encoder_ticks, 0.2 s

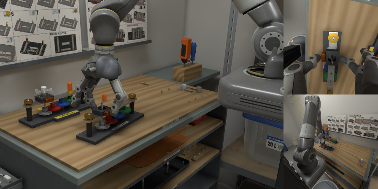R joints -14 32 26 109 -34 49 37, 486 298 989, 2 1 -100, 100 4 2, 61, tips 0 -44 176, 30 99 175, 0 40 178, -30 99 175. Torso joints 835. Base. Camera -183 1071 1375, 53 -79 -32, -82 -57 4
1892,2417,2347,3292,1662,2601,2468,61,0,-44,176,30,99,175,0,40,178,-30,99,175,835,0,0,2048

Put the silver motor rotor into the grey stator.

1894,2411,2349,3291,1664,2608,2462,61,0,-44,176,30,115,165,0,41,178,-30,115,165,835,0,0,2048
